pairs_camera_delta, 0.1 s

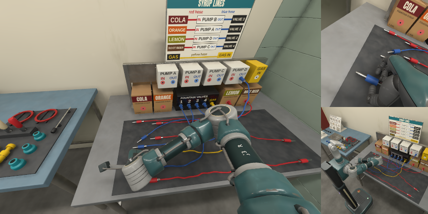R -137 275 544, -26 76 60, -3 -63 78, 17, tips 17 25 106, 17 69 108, 6 44 74, -10 40 66, -21 39 59. Base. Head -6 41. Camera 567, 0 -75 -66

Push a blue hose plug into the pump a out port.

position x=+0 y=+3 z=+2 grip=+1 thumb thumb_x=+0 thumb_y=+0 thumb_z=+0 index index_x=+0 index_y=+0 index_z=+0 middle middle_x=+0 middle_y=+0 middle_z=-1 ring ring_x=+0 ring_y=+0 ring_z=-1 little little_x=-1 little_y=+0 little_z=+0 | base forward=+0 left=+0 turn_left=+0.0 | head pan=+0.0 tilt=+0.1
